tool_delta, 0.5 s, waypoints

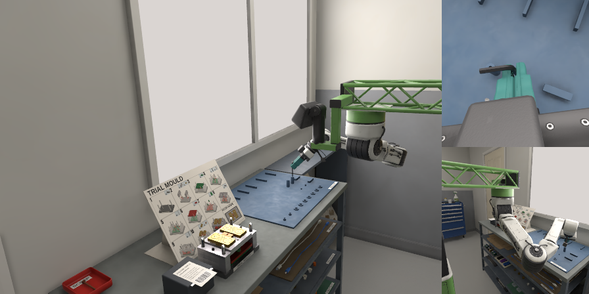R 357 609 1757, -69 72 7, 11 1 99, 5. Base. Camera 717, -2 26 96, 100 6 0

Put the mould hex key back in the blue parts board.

R499522477491452516496 B500500500
